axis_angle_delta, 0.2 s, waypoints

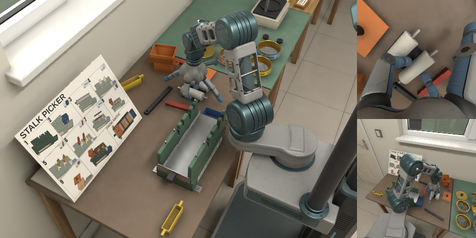R 510 -143 31, 0 0 -100, 0 100 0, 40, tips 0 -29 157, 124 0 138, 0 30 158, -124 0 138. Camera 44 846 1115, 31 -58 -75, -88 -47 0

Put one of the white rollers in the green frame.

position: 0.0 -0.1 -0.1; rotation: 0.91 -0.02 -0.42 0.1; gripper: 3.3; thumb: 0.0 0.3 0.1; index: 0.0 0.0 0.0; middle: 0.0 -0.5 0.0; ring: 0.0 0.0 -0.1
